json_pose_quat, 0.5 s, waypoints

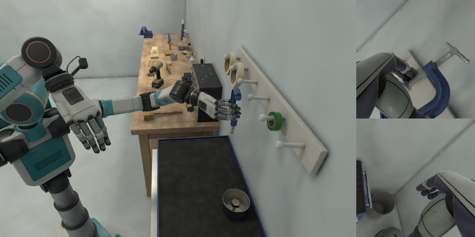R 449 54 594, 0 0 -100, 100 0 0, 93, tips 15 -10 122, 21 103 119, 4 105 123, -13 105 119, -28 101 98. L 612 528 497, 69 72 -1, -72 69 8, 71, tips 16 3 124, 22 -81 123, 5 -84 123, -12 -77 120, -28 -80 107. Camera 920 -143 988, -53 60 -60, 76 66 -1
{"right": {"position": [0.449, 0.054, 0.594], "rotation": [0.000, -0.707, -0.707, 0.000], "gripper": 0.093, "thumb": [0.015, -0.010, 0.122], "index": [0.021, 0.103, 0.119], "middle": [0.004, 0.105, 0.123], "ring": [-0.013, 0.105, 0.119], "little": [-0.028, 0.101, 0.098]}, "left": {"position": [0.612, 0.528, 0.497], "rotation": [0.634, -0.252, 0.666, 0.302], "gripper": 0.071, "thumb": [0.016, 0.003, 0.124], "index": [0.022, -0.081, 0.123], "middle": [0.005, -0.084, 0.123], "ring": [-0.012, -0.077, 0.120], "little": [-0.028, -0.080, 0.107]}}

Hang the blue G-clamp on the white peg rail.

{"right": {"position": [0.448, 0.054, 0.594]}, "left": {"position": [0.620, 0.532, 0.507], "rotation": [0.635, -0.250, 0.666, 0.302], "gripper": 0.056, "thumb": [0.013, -0.023, 0.123], "index": [0.021, -0.063, 0.121], "middle": [0.004, -0.075, 0.121]}}
